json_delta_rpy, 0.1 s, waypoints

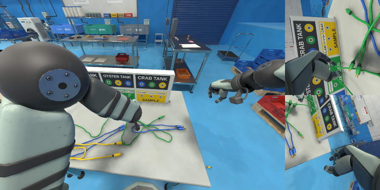R 478 -279 1074, 8 -18 -98, 91 42 0, 10, tips 13 23 105, 13 56 105, 5 37 63, -8 34 55. L 511 120 917, 34 54 -77, -87 50 -3, 11, tips 13 -23 104, 12 -56 105, 6 -37 62, -8 -34 56. Base. Head 7 41. Camera 137 0 1369, 74 9 -66, 11 -99 -1

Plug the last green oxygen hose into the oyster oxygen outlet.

{"right": {"position": {"x": 0.9, "y": 3.0, "z": 1.0}, "rotation": {"roll": -0.3, "pitch": 0.0, "yaw": 0.5}, "grip": 0.12, "thumb": {"thumb_x": 0.0, "thumb_y": -0.1, "thumb_z": 0.0}, "index": {"index_x": 0.3, "index_y": -0.5, "index_z": 0.8}, "middle": {"middle_x": -0.1, "middle_y": -0.1, "middle_z": 0.0}, "ring": {"ring_x": 0.0, "ring_y": -0.1, "ring_z": 0.4}}, "left": {"position": {"x": -0.2, "y": 2.8, "z": -0.1}, "rotation": {"roll": -0.3, "pitch": 0.0, "yaw": 0.0}, "thumb": {"thumb_x": -0.5, "thumb_y": -0.3, "thumb_z": 0.1}, "index": {"index_x": -0.6, "index_y": -0.6, "index_z": -0.1}, "middle": {"middle_x": 0.0, "middle_y": 0.0, "middle_z": 0.1}, "ring": {"ring_x": 0.0, "ring_y": 0.0, "ring_z": 0.1}}}
